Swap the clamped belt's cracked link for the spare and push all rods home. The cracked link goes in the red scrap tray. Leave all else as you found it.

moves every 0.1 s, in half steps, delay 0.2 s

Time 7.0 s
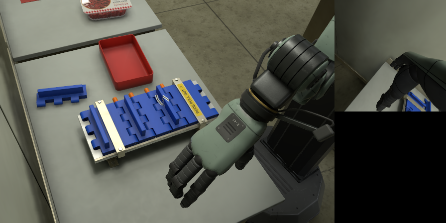C553 R535645319500600500416500445115t519487648i527625649m505626650r484626645e602641390

hold
R500506500
R500520500e500518500
R500534500e500536500
R500542500e500542500
R500536500e498538498
R500524500e498528498
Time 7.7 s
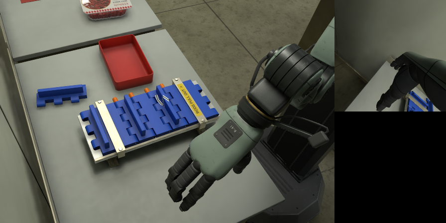C553 R535651319500600500416500445115t519487648i527625649m505626650r484626645e602647390

hold
hold
hold
hold
hold
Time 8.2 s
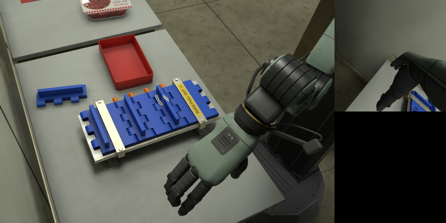C553 R535654319500600500416500445115t519487648i527625649m505626650r484626645e602651390

hold
Ri498500500m500485500r500494501
Ri495500500m500453488r500468498
Ri494500499m502434460r501430472
Ri495500499m503448444r503433442
Rm503476456r507464443
Rm501495479r503492466
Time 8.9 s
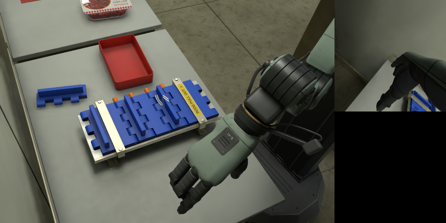C553 R535655319500600500416500445088t519487648i522624649m506565623r480568630e602651390

Rm500499494r499500489
Rr500499495
Rm500500499
R500500502t500501500i499494502r500500498
R496504522500500498500t500504501i499489502
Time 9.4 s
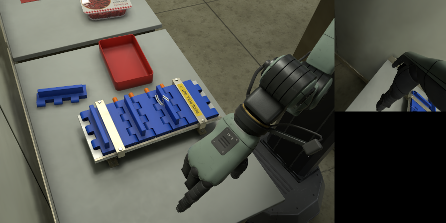C553 R535654319500600500416500445083t519487647i520625648m508552590r487549582e602651390

R488508549503502496500t500507501i500486501
R481510576503504494500t500509501i500488500
R478512591504504493500t500511500i500490500
R477514597504504493500t500511500i500490500
R476514599505504493500t500511500i500489500
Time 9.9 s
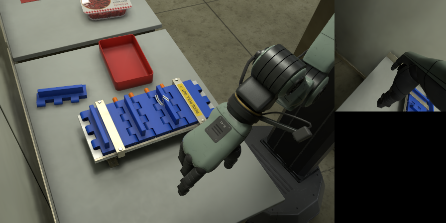C553 R533656331503600502415503447065t520496649i520608650m508553590r487549580e601654397

R476514599505504493500t500510500i500489500
R476514599505504493500t500511500i500489500
R474514599505504493500t500511500i500489500
R474516599506504491500t500511500i501489500
R476516599506504491500t500510500i501489500
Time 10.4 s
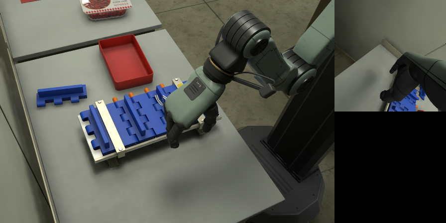C553 R526660359510599505414511450040t520513649i520591650m508553590r487549580e598658410

R476514599505504493500t500510500i500495500
R476514599505504493500t500510500i500495500
R476514599505504493500t500510500
R475518597505504493500t500505498i501491498m500500499r500500499
R475524595505504493500t499500500i500499500m500500501r499500500
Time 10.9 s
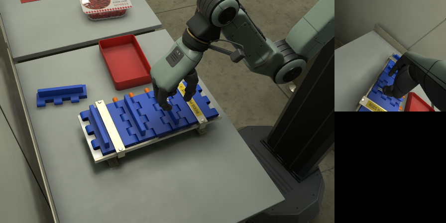C553 R520664388518598509413520454018t520529649i520579650m508552589r487549580e595659422

R478530589503504494500t500501500m500500501r499500500
R482536580503502496500t500505499i500497499m500500499r500500499
R485538564t500500501i500501500m500500499r501500500
R488534549t500499500i500501500
R493526533t501506499i501495499m500500499r500500499
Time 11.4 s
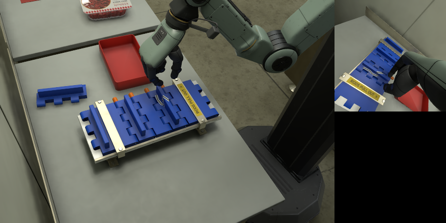C553 R514673412523597511413526457009t520535648i521574649m508552589r486549579e595659432

R496518520t500501500i499502501m500500501r500500501
R498510508i499503501
R500504502r500500501
R500500500
hold
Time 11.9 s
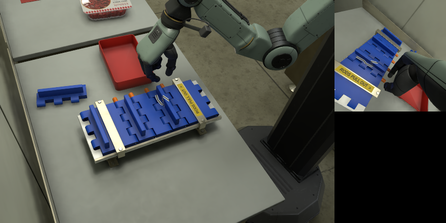C553 R513678419523597511413526457011t520535649i521577650m508552590r487548580e596660434

hold
R500516500500502500500
R500532498
R502538498
R500534498
R500528498
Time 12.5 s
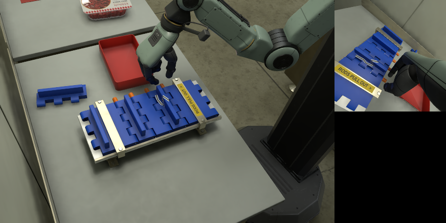C553 R513683419523597511413526458012t519534649i520577650m508553590r487548580e599662434

R502520500
R500510500
R500502500
hold
hold
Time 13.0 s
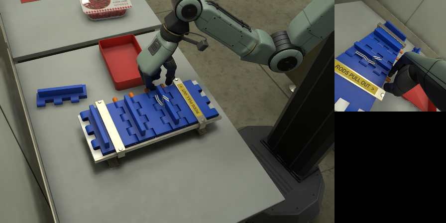C553 R513688419523597511413526458012t519534649i520577650m508553590r487548580e601663434

Rt500503500i500497500
Rt500506500i501494500
Ri501494500
Rt500505500i501494500
Rt500504500i501494500
Rt500504500i501494500
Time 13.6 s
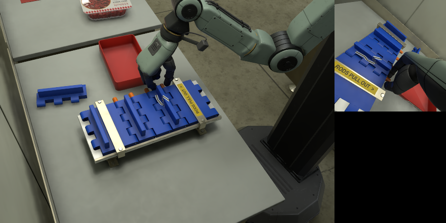C553 R513688419523597511413525458003t520540649i521571651m508553590r487548580e601663434

Rt500504499i500495498m500500499
Rt501511496i502488495m500500497r500500497
Rt502518493i503482492m500499496r500500496
Rt501513495i502487495m500500496
R500500502t500508498i501492498m500500496r500500496
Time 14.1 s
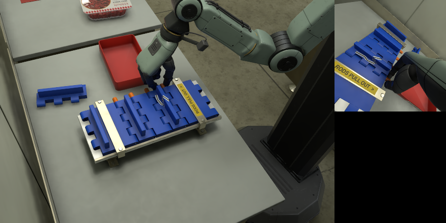C553 R513688419523597511413526458000t520542649i522569650m508553588r487549578e601663434

R496500509m500500496
R490502520m500500496r500500497
R482502541t501510497i502489496m500500496r500501497
R474500558t500512496i502488496m500500496r500501497
R468502569t500514495i502486495m500500496r500501497
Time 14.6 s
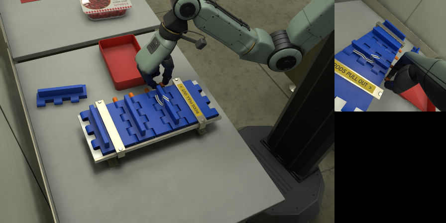C553 R511688423523597511413526458000t521541649i522569650m508553581r487549572e599662436

R466500571t500516495i503485494r500501497
R468500569t500517494i503483493m500501498
R469500565t500518494i503482493r500501498
R472498558m500501499r499501499
R476498548
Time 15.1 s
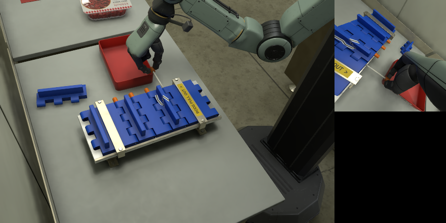C553 R503689440524597510413526458000t521542648i522568650m508553576r487551568e592658442

R482500537
R489498526
R493498515
hold
hold
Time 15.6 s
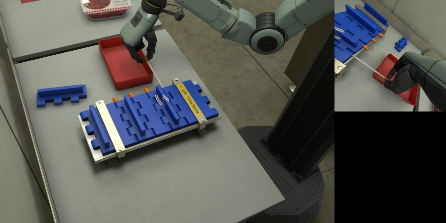C553 R499689448523597511413526458000t521542648i522568650m508554576r486551568e589656446

hold
Rt500509497i501491497
Rt501500500i500499500
Rt500499500i500501500
hold
Rt499500500i500501500
Rt500499500
Rt499495500i499505500m500500501r500500501
Rt499493499i499509499m500501504r500498505
Rt499495500i499507500m500500506r501499506
Rt499498500m500498509r501499506
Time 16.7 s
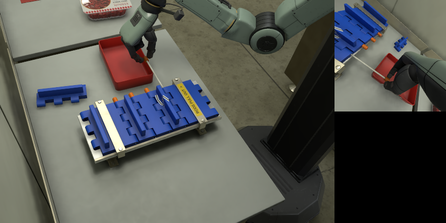C553 R499689449523597511413525458007t520537649i522573650m508554577r486551568e589656446

Rm500498507r500499506
Rt500501500m500501504r500499506
Rm500500503r500499504
Rm500500503
R500490498
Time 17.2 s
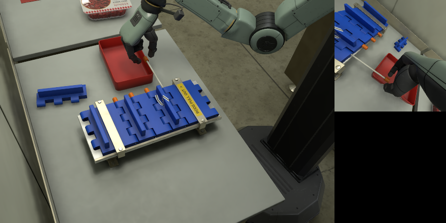C553 R499689449523597511413525458013t519534648i521579650m508553586r486549578e589656446

R501476494
R504466480500500502500
R506462458496500507500
R508468436493500513500
R510484416493500517500
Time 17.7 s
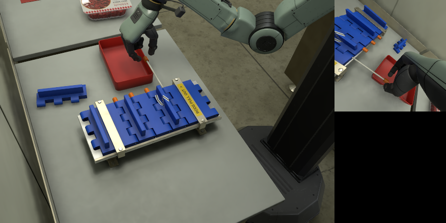C553 R499684447522597511413525458012t520534648i521578650m508553589r487548579e588655445

R511494411490500518500
R512498411490500518500
R509504422491500517500
R507514442493500513500
R505524462495500507500
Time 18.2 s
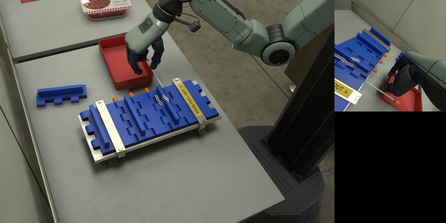C553 R501679424506600504410507457012t520534648i521578650m508553589r487548579e598661438

R505532476
R502532488
R501526494
R503518496
hold
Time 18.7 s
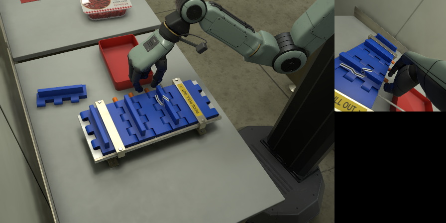C553 R502687414501600500410500457012t520534648i521578650m508553589r487548579e605664435

R500500500
hold
hold
Rt500503500i500496500
Rt500504500i500494500
Rt500504500i500494500
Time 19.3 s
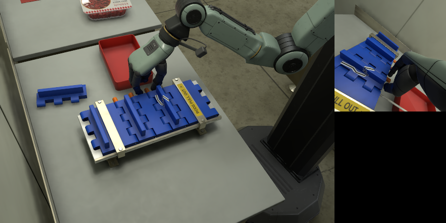C553 R502688413500600500410500457012t520534648i521578650m508553589r487548579e606665435

Rt500504500i501494500
Rt500503500i501494500
Rt500504500i501494500
Rt500501500i500499499
Rt500506498i501492497m500500499r500500499
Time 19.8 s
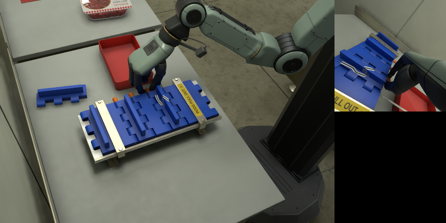C553 R502688413500600500410500457003t520540649i522570651m508553589r487548579e606665435

Rt501513496i502485495m500500496r500500497
Rt502518494i504480493r500500496
R496500507m500500496
R492502521t501518494i503480492m500500496r500500497
R482502539m500500496r500500497
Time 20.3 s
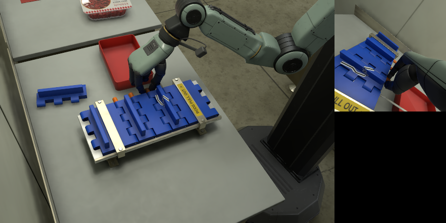C553 R502688413500600500410500457000t520541648i522568650m508553586r487548577e606665435

R471502564m500500496r500500497
R462502578i503481493m500500496r500501497
R459500584
R461500584m500500497r500501497
R461500582502502502500
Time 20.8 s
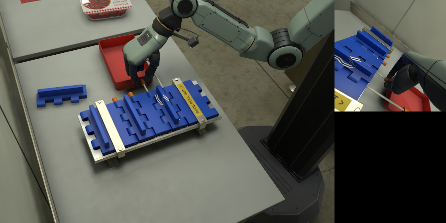C553 R495688427501600499410500456000t521541648i522567650m508553579r487549571e599662440

R461498582t500519494m500501498r500501497
R464498581
R465486564
R470464539r500501499
R481448502502504500500
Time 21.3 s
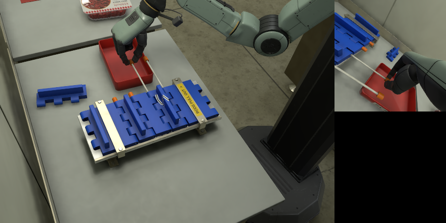C553 R486688448500600499410500457000t520541648i522567650m508554576r487550568e590656449

R492438468
R508448436500502500500t504518494
R527474416500502500500
R538494408
R543500405
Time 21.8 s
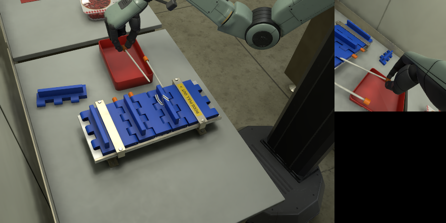C553 R484675441500600500409500459000t518542648i522567650m508554576r486551567e587655445

R544500403
R542500402
R541500404
R541500406
R537504416
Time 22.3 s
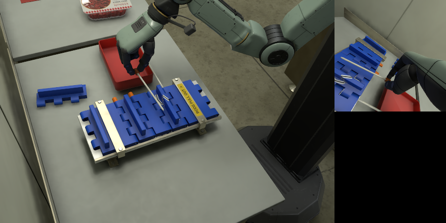C553 R495675414500600500408500460000t518541648i522567650m508554576r486551567e597660433

R530510429t505519494
R523522447502500500500
R514532470506500503500
R507534485507498504500
R503530494506498503500
